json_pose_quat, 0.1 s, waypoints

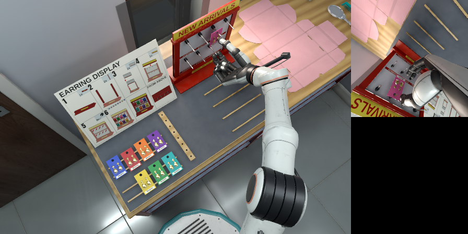R 722 -507 234, 100 5 -1, -1 2 -100, 70, tips 21 21 177, 33 112 178, 9 112 178, -14 57 94, -30 55 85. Base. Camera 309 -17 1096, 30 -20 -93, -56 -83 0
{"arm": {"position": [0.722, -0.507, 0.234], "rotation": [0.515, -0.508, 0.495, -0.481], "gripper": 0.070, "thumb": [0.021, 0.021, 0.177], "index": [0.033, 0.112, 0.178], "middle": [0.009, 0.112, 0.178], "ring": [-0.014, 0.057, 0.094], "little": [-0.030, 0.055, 0.085]}, "base": [0.000, 0.000, 0.000]}

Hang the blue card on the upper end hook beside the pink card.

{"arm": {"position": [0.693, -0.482, 0.235], "rotation": [0.496, -0.526, 0.514, -0.462], "ring": [-0.014, 0.058, 0.094], "little": [-0.029, 0.055, 0.085]}}
